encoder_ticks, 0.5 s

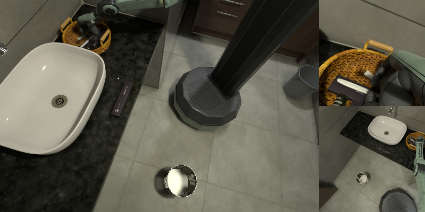R joints 29 45 31 -18 -38 49, 763 -397 777, 23 8 -97, 45 -89 3, 6, tips 22 38 129, 24 74 130, 8 52 88, -14 48 79. Torso joints 648. Camera 841 397 1485, -27 -34 -90, -87 49 8
2382,2565,2405,1845,1613,2602,6,22,38,129,24,74,130,8,52,88,-14,48,79,648

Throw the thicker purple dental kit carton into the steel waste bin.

2414,2478,2649,2003,1527,2507,6,23,38,129,24,74,130,8,52,89,-14,48,80,648
